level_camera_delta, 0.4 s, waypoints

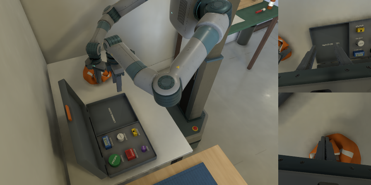R -259 976 969, -2 100 0, -93 -2 36, 2. L -112 799 763, 0 100 0, 39 0 -92, 59. Base. Camera 1005, 0 75 66, 100 -1 0

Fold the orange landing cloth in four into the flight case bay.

R502393500499516499499 L501500500 B500500500
